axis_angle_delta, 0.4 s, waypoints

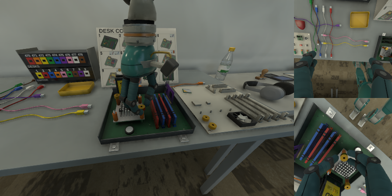R 411 -30 73, 1 0 -100, -66 75 -1, 21, tips 0 -19 146, 12 18 146, -12 18 147. L 511 372 313, 0 1 -100, 0 -100 -1, 126, tips 0 75 145, 12 -74 147, -12 -74 147. Base. Head -8 33. Camera 196 -13 235, 83 -12 -54, -14 -99 0

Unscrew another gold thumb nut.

right position: -0.3 0.0 0.0; rotation: 0.01 0.00 -1.00 50.2; thumb: 0.0 0.0 0.0; index: 0.0 0.0 0.0; middle: 0.0 0.0 0.0
left position: 0.0 0.0 0.0
base: 0.0 0.0 0.0
